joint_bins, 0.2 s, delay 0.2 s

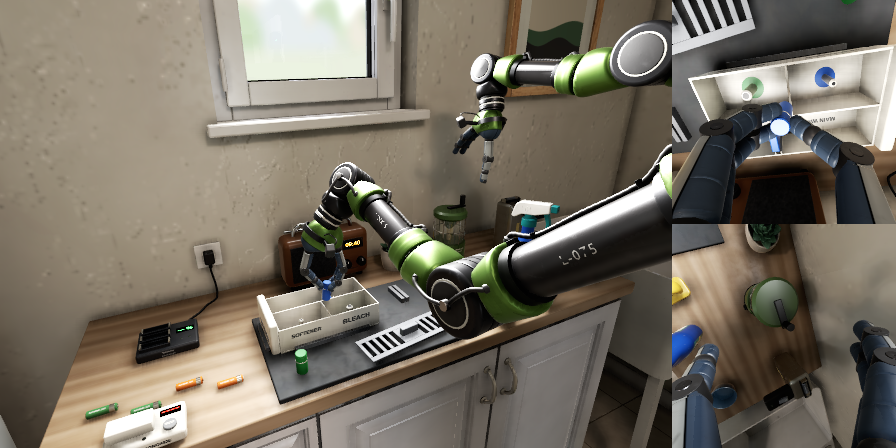R joints -8 91 5 11 -112 16, 818 -104 332, 38 5 -92, 92 -15 37, 126, tips 0 -75 146, 12 74 147, -12 74 147. L joints 8 40 71 -37 -95 -117, 696 374 126, 0 -1 -100, 18 98 -1, 7, tips 0 12 144, 12 -10 146, -12 -12 147. Torso joints 644. Camera 5 574 533, 89 -30 -35, -33 -94 -5

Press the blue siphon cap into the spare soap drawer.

128 128 128 128 128 128 255 128 128 128 128 128 128 128 128 128 132 128 124 127 128 135 0 128 128 128 128 128 128 128 129 127 128
